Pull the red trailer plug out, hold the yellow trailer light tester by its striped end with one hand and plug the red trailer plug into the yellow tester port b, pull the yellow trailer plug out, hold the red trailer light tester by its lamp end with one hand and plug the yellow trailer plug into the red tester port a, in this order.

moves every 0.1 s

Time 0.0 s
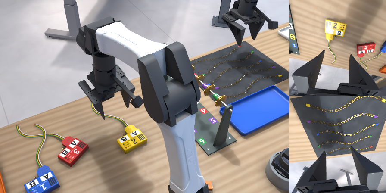C544 R593664488499600498421498439075 L477663400502600501421502439075

L500500500500500500493
L495500497500494502500
L486499493501484504500
L478500488501472506500
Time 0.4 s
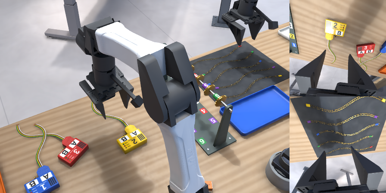C544 R593664488499600498421498439075 L477663399502600501423502436068

L470503484501460507500
L467506481501453507500
L468506481501449507500
L468506483501448508500
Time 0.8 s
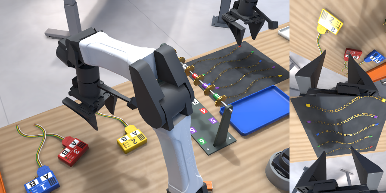C544 R593664488499600498421498439075 L469667393500600499454499411068

L468506484501447508500
L467507484501446508500
L466508482501445508500
L465508480501445508500
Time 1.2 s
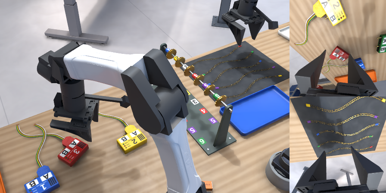C544 R593664488499600498421498439075 L461670388498600497500497400068

L464509479501445509500
L463509478501445509500
L462509476500445510500
L462508476500446510500
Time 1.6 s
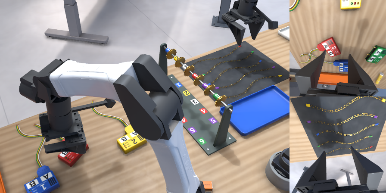C544 R593664488499600498421498439075 L453674381497600495546496411068

L463507476500449510500
L466506478501454510500
L470504480501460509500
L476502485501469508500
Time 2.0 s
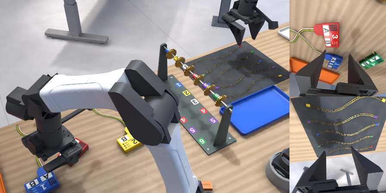C544 R593664488499600498421498439075 L445678374496600493578498437068

L482498490
hold
hold
hold
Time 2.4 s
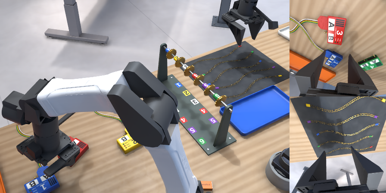C544 R593664488499600498421498439075 L443678373495600493584500446068

hold
hold
L499504508500497499500
L503512519500496494500
L504520527500495491500
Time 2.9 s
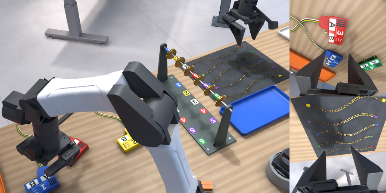C544 R593664488499600498421498439075 L443678374495600493585501447068

L503529530499493489500
L504534526499493490500
L505534518499493492500
L504528512
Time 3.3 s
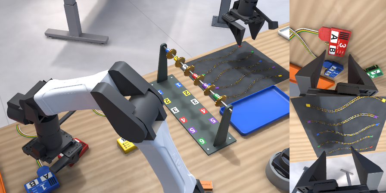C544 R593664488499600498421498439075 L444686381504599491586492450068

L501523508
L500518507
hold
hold
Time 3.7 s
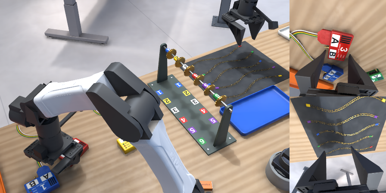C544 R593664488499600498421498439075 L443689381504599490588492453068

hold
hold
hold
L503511505501498498460
L502509505501499499460
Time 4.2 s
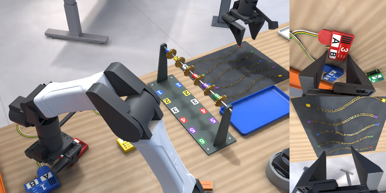C544 R593664488499600498421498439075 L443689382504599491588492453050

L497505507502501500460
L493499509503503501490
L495484508503504502490
L500467507503504502490
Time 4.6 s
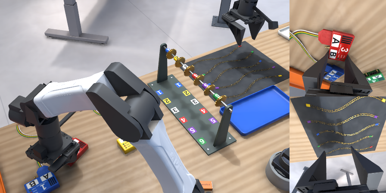C544 R593664488499600498421498439075 L442689382503600491588493452049

L513459503503508500500
L530457499502512498500
L546464496503519499500
L556472496504525501500
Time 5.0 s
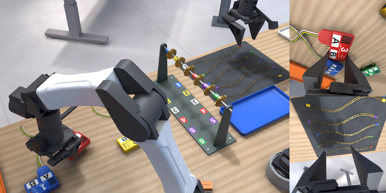C544 R593664488499600498421498439075 L447681382501600492583494445049

L567485492504529500500
L569495491504531500500
L566499492505532501500
L563499494507532502500
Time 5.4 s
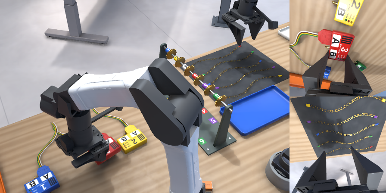C544 R593664488499600498421498439075 L469681377503599490566491426049

L562498495508533502500
L562498495508533502500
L563500495508532501500
L563504495507531500500
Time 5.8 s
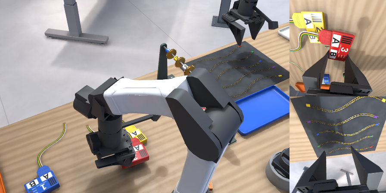C544 R593664488499600498421498439075 L487681373500600493542493409049

L552512496506526500500
L539522497505519500500
L524530499504512499500
L513532502503507498500
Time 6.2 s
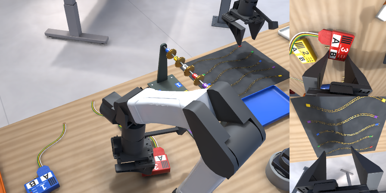C544 R593664488499600498421498439075 L500687369502600492525492403049

L505528506504502499500
L500523509504499500500
L500522509504498500500
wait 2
R489491488505496502493 L500510505502499500515
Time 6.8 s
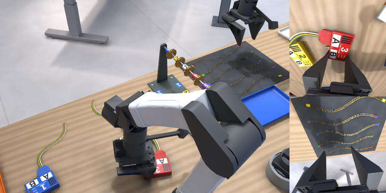C544 R593664488499600498421498439073 L501689369502600493525492403054

R476481475509491505500 L499501502501500501500
R463469459513486508500 L500495500
R452456446517482512500 L499489501
R446445444519482516500 L498484502
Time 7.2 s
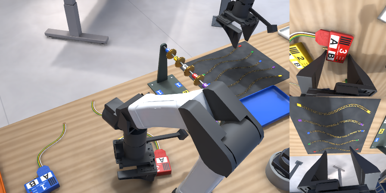C544 R582658476492600506432499427068 L501690369502600492525492403064

R445441445519484519500 L497478504502500502500
R447443445517487520500 L496471504
R446444445516488521500 L496464504503501503500
R447444443514490522500 L492453506509508507500
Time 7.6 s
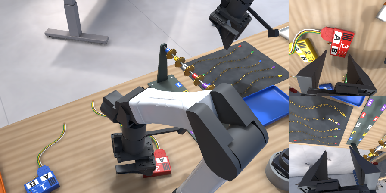C544 R567644457474596515448499415068 L500684370500600495525495403064

R449447441512491522500 L486442510517517512500
R448457438509492520500 L478429517524525519500
R446468435507492517500 L472420523528530525500
R446476431505492515500 L472415525528533528500
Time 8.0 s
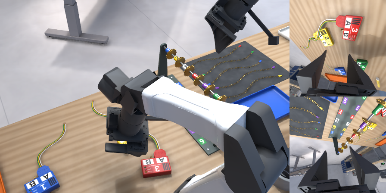C544 R554632437456588516461498408068 L492666376481597518507519402064

R445483428503492514500 L476413524526535529500
R446492426502492513500 L478412524525536530500
R450497424501492512500 L478412524523535531500
R452501423500491512500 L476414526522535531500
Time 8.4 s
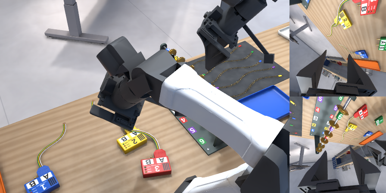C544 R542630417447584511472496404068 L486645381467584542477536410064

R452506422500491511500 L474416529521535531500
R452516422499490510500 L474414530521535533500
R453527423500489508500 L474414531521535534500
R456538424500486506500 L477417530520534535500
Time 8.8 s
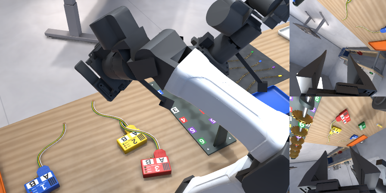C544 R530634391440580502488493401068 L478620388460561568440539430064

R458548426500483504500 L480420527519533534500
R461562434502481502500 L484429524517529532500
R464575443503481500500 L488440521515525528500
R466580454503481499500 L492457516511519521500
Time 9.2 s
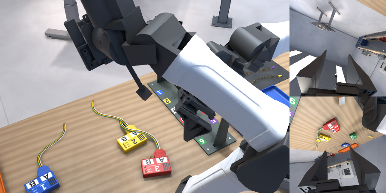C544 R521651373441580495503496400068 L473602393464541584418529451064

R469584465503482498500
R472582481503484498500
R474574494503487498500
R480554500
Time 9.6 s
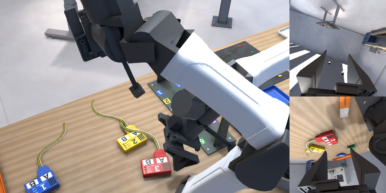C544 R516670368444583492513499401068 L473599394468536588413526458064

R483533501500493501500
R487518502
L496489503
hold
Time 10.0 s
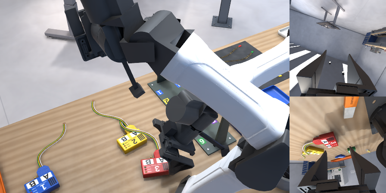C544 R512675369443582490518500402068 L474599394469536588413526459064

hold
hold
hold
R511490497500501500500 L508512501494507507504
R525468494500504502500 L520535499486512511500
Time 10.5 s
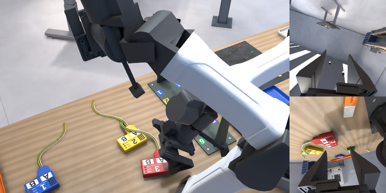C544 R512675369443582490518500402068 L473599394469536588412525459068

R538449496500505503500 L530558499478519516500
R547429501500506504500 L536578496470524520500
R546413511499504505500 L532584492467528523500
R542411525499502505500 L526585489465530526500
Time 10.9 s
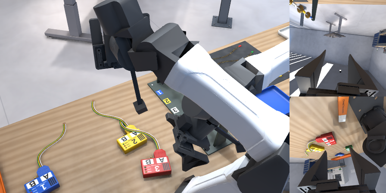C544 R522664367442581490517500401068 L484615397483549585403507477068

R538415539500502504500 L520587486463533527500
R538423544502502502500 L517588483462534526500
R537434550506503502500 L514583479462536526500
R535440550509504503500 L512577476463537526500
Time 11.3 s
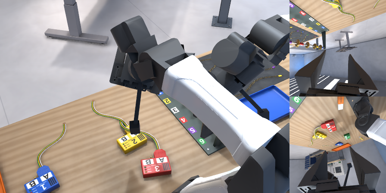C544 R530641376437577490515499401068 L491639395495571570402484510068

R535446539510503504500 L509572473464539525500
R533453528510502505500 L507567472464540524500
R526465518509501504500 L506563470465541523500
L504559469465542522500
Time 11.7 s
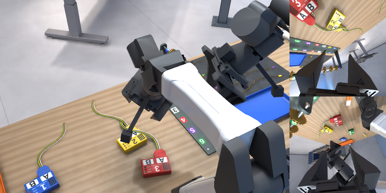C544 R537630383435575495513505401068 L495655391500586551414474545068

R513485507 L503555469465543520500
L502552470465544518500
L499548475468543517500
L498544481472542515500
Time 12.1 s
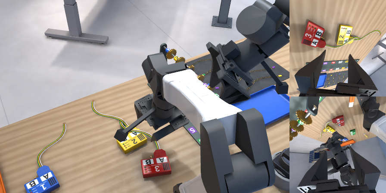C544 R539629385435576498512508401068 L497670385499597524443480579068

L497538484476538513500
L496531488480532511500
L495521494486524509500
L494513498
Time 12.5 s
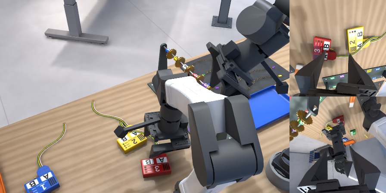C544 R539629385435576499512509401068 L498682379494600500476499597068

hold
hold
hold
hold
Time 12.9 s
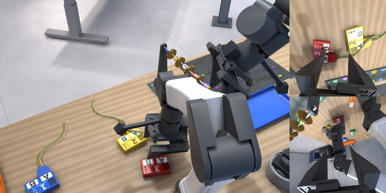C544 R539629385435576499512509401068 L497683379491600498481500598068

hold
L499501499500490499500
L501498497502477496500
L501497495503463495500
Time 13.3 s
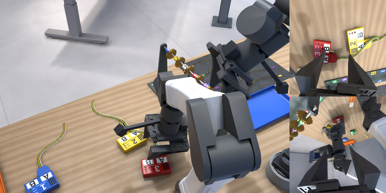C544 R539629385435576499512509401068 L497683378492600497475501597068

L501495495504454495500
L501493495505448496500
L503495493504446496500
L504496491503444496500
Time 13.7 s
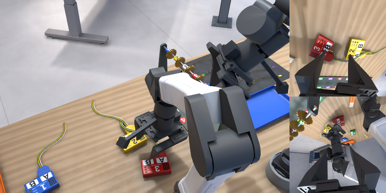C544 R539629385435576499512509401068 L496682378494600499442497581068

L505496491503444496500
L505496491503444497500
L505495492503444497500
L505495492503443497500
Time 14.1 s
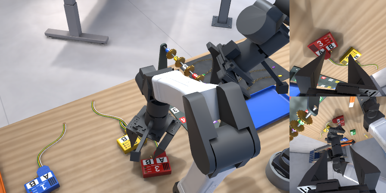C544 R539629385435576499512509401068 L496681375495600500408495540068

L504495493503443498500
L500492493504443501500
L497489491505443504500
L499492487503444504500
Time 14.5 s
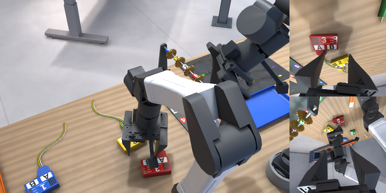C544 R539629385435576499512509401068 L496680372494600501401494491068

L503495483501444504500
L504496483501444503500
L505497484501444503500
L505498484501444502500
